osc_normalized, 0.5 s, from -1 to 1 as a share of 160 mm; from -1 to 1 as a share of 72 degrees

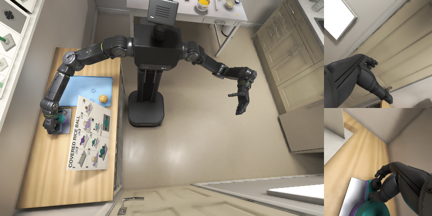R 444 -636 75, -1 0 -100, 94 -35 -1, 41, tips 12 13 104, 21 66 105, 5 66 105, -8 34 55, -18 33 47. L 449 368 523, 48 -88 -2, -86 -47 20, 81, tips 13 10 103, 18 -89 104, 3 -89 105, -11 -90 102, -24 -88 86. Base. Camera 730 -113 1161, -37 16 -92, 5 99 15

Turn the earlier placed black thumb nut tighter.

[0.005, 0.000, 0.000, 0.001, -0.002, 0.385, -0.02, 0.000, -0.003, 0.006, 0.000, 0.000, 0.000, 0.000, 0.000, 0.000, 0.000, 0.000, 0.000, 0.005, -0.007, 0.015, 0.003, -0.002, 0.000, 0.000, 0.000, 0.000, -1.00, 0.000, 0.000, 0.000, 0.000, 0.000, 0.000, 0.000, 0.000, 0.000, 0.000, 0.000, 0.000, 0.000, 0.000, 0.000, 0.000, 0.000, 0.000]
